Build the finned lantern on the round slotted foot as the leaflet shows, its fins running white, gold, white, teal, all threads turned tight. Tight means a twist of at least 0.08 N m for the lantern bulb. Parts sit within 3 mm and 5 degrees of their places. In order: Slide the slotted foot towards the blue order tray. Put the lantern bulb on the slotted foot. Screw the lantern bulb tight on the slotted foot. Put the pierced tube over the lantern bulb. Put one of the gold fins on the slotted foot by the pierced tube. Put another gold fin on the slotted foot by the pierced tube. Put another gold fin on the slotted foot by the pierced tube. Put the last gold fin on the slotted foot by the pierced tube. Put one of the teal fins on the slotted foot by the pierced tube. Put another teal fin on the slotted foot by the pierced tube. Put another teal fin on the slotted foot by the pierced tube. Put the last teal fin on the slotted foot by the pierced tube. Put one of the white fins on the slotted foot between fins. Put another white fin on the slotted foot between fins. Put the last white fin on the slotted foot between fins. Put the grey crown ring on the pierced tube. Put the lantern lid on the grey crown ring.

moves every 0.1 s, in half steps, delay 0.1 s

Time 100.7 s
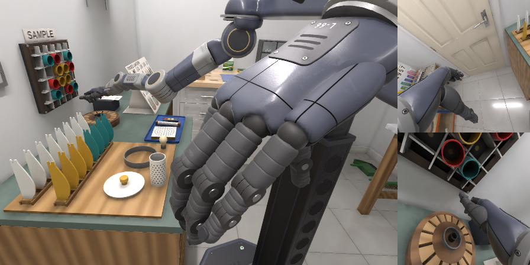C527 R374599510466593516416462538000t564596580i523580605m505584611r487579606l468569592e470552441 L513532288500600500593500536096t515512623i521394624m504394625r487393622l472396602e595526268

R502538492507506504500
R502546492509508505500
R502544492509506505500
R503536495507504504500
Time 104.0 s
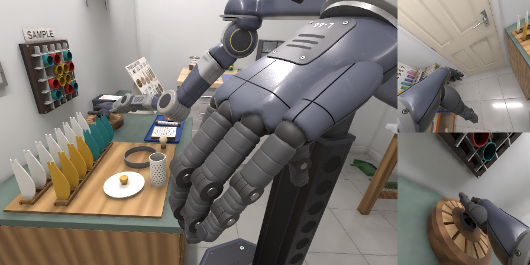C527 R384615503463589527421455542000t564596580i523580605m505590612r487577605l468568591e482565430 L512532288500600500593500536096t515512623i521394624m504394625r487393622l472396602e595526268

R537510480m501473489
R545512478498502499500m501472489
R552512475498502499500r500499500
R554512471498502499500
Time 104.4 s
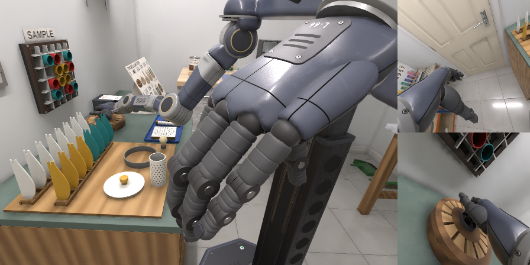C527 R388615501464589527422455543000t564596580i523580605m505590613r487579606l468568591e485567426 L512532289500600500593500536096t515512623i521394624m504394625r487393622l472396602e595526268

R554514471498504499500
R556514472
R558514472499502497500
R558514472498504496500m499471489
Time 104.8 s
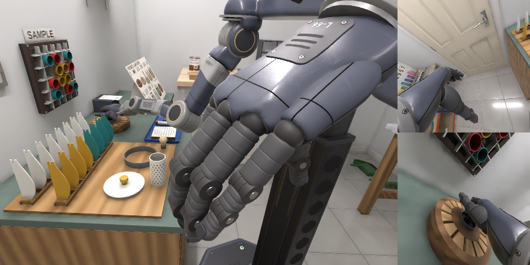C527 R398615496463589528423454544000t564596580i523580605m506591613r487578606l468568591e495572418 L512532289500600500593500536096t515512623i521394624m504394625r487393622l472396602e595526268

R557514473
R557514473499504497500m500471490
R556514475
R554514476498504496500e534504469
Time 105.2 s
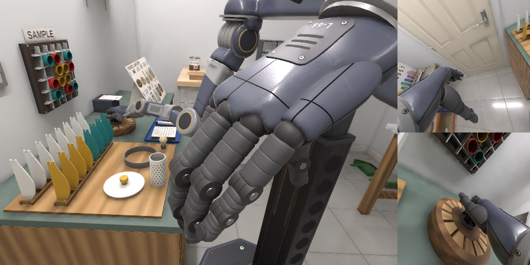C527 R406615491464589529424454546000t564596580i523580605m505592614r487578606l468568591e503575413 L512532289500600500593500536096t515512623i521394624m504394625r487393622l472396602e595526268

R547514479m499471489e526500471
R542508483m500480490
R540508484498504499500
R537508484m502480489
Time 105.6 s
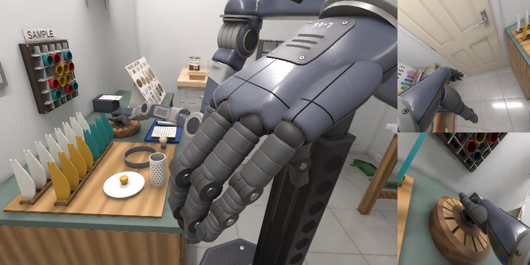C527 R414616488466589529424455547000t564596580i523582605m503584612r488579605l468568591e509575408 L512532288500600500593500536096t515512623i521394624m504394625r487393622l472396602e595526268

R536506486m502481490
R533506487i500498500r498500501
R529506489
R524506491i499498500
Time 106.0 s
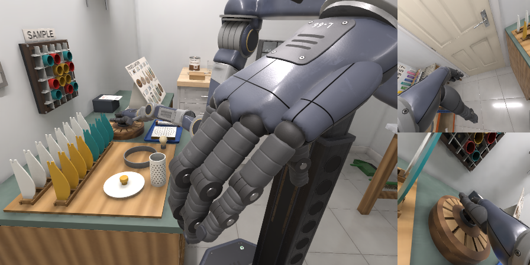C527 R418616485466589529424455548000t564596580i524581605m503584611r488578605l468568591e513576406 L512532288500600500593500536096t515512623i521394624m504394625r487393622l472396602e595526268

R519506495498502499500r497501501
Rm502482491
Rm502483491r497502502
R513506498499502502500
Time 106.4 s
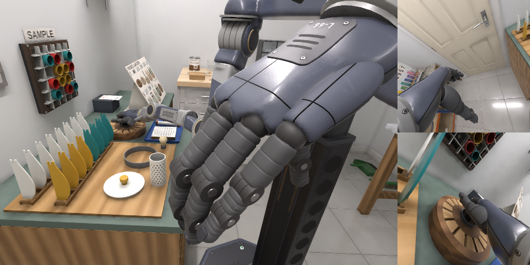C527 R420616485467590529424456548000t564596580i523580605m504583611r488577605l468568591e513575405 L512532288500600500593500536096t515512623i521394624m504394625r487393622l472396602e595526268

Rr496503502
hold
Rm503484491r496503503
R509506501r496504503
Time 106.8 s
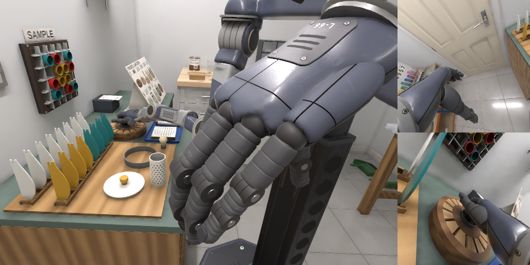C527 R420616484466589529425456549000t564596580i523580605m504583611r487577605l468568591e513575405 L512532288500600500593500536096t515512623i521394624m504394625r487393622l472396602e595526268

R494502510m503484492
R475492523m502485492
R478464522498500499500i500501500
R494426510495500497500m500495497r500503501
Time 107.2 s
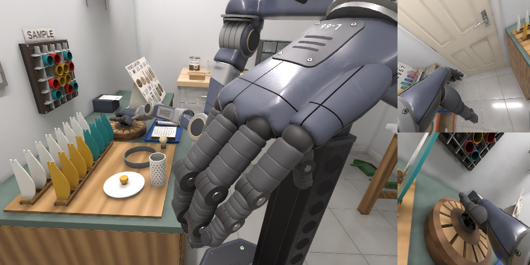C527 R417614487467590529425456549000t564596580i523579605m507571605r484580607l468568591e509575406 L513532288500600500593500536096t515512623i521394624m504394625r487393622l472396602e595526268

R512414495488500488500m499507504r503499499
R529428487482498480500m499513507r503498498
R537442484479498476500m498513506e441454477
R537448484478498473500m499509504
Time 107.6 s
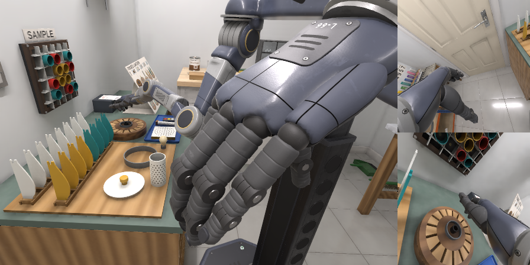C527 R421598485477595520420470552000t564596580i523580605m506578609r486579606l468568591e500568402 L513532288500600500593500536096t515512623i521394624m504394625r487393622l472396602e594526268

R534454485478500473500
R532460489479500476500
R524468491483500481500
R517478494489500487500
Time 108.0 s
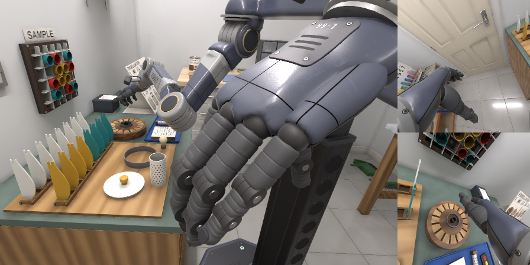C527 R428588481495600504417493555000t564596580i523580605m505584611r487579606l468568591e487558400 L513532288500600500593500536096t515512623i521394624m504394625r487393622l472396602e594526268

R511486497493500492500
hold
hold
hold
